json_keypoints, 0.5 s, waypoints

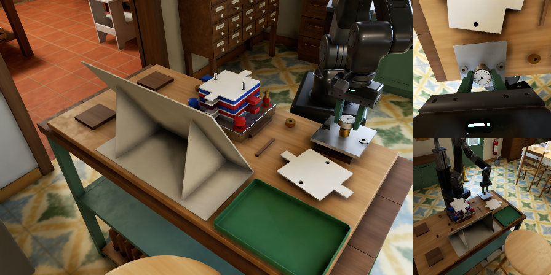R 429 62 102, 0 0 -100, -29 -96 0, 40. Base. Camera 1228 34 645, -71 -34 -62, -39 92 -6
{"arm": {"points": [429.3, 62.4, 221.7, 438.2, 90.9, 101.6, 420.4, 33.3, 101.8]}, "base": [0.0, 0.0, 0.000]}

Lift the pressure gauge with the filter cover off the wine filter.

{"arm": {"points": [428.7, 61.7, 207.4, 440.8, 100.3, 87.5, 417.5, 23.4, 87.3]}, "base": [-0.1, -0.1, 0.000]}
